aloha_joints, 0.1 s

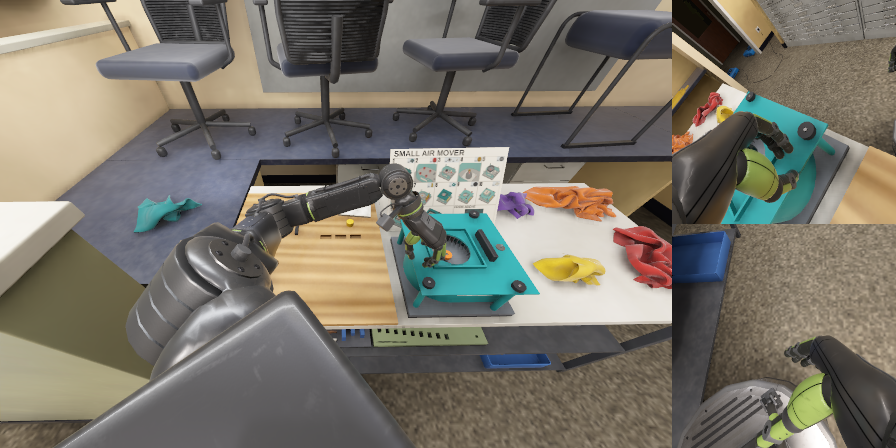R joints -31 14 0 63 85 -17 0, 141 -260 500, 16 70 -69, 54 -65 -53, 96, tips 15 -12 123, 21 106 124, 4 106 125, -13 107 122, -28 104 102. L joints 38 47 -34 105 79 -76 -31, 454 188 936, 1 -1 -100, -37 93 -1, 22, tips 16 -30 124, 23 -67 125, 6 -67 125, -10 -40 65, -21 -39 59. Torso joints 455. Base. Head 50 47. Camera 71 62 1425, 44 53 -73, 77 -64 0
[0.657, 0.818, -0.588, 1.837, 1.384, -1.335, -0.542, 0.22, 0.016, -0.030, 0.124, 0.023, -0.067, 0.125, 0.006, -0.067, 0.125, -0.010, -0.040, 0.065, -0.021, -0.039, 0.059, -0.538, 0.242, 0.005, 1.096, 1.487, -0.298, 0.000, 1.00, 0.015, -0.012, 0.123, 0.021, 0.106, 0.124, 0.004, 0.106, 0.125, -0.013, 0.107, 0.122, -0.028, 0.104, 0.102, 0.455, 0.000, 0.000, 0.000, 0.877, 0.813]

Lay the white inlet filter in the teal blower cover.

[0.612, 0.874, -0.543, 1.831, 1.343, -1.278, -0.450, 0.18, 0.015, -0.031, 0.123, 0.023, -0.065, 0.125, 0.006, -0.066, 0.125, -0.010, -0.040, 0.065, -0.021, -0.039, 0.060, -0.538, 0.242, 0.005, 1.096, 1.486, -0.298, 0.001, 1.00, 0.015, -0.012, 0.123, 0.021, 0.106, 0.124, 0.004, 0.106, 0.125, -0.013, 0.107, 0.122, -0.028, 0.104, 0.102, 0.455, 0.000, 0.000, 0.000, 0.877, 0.813]
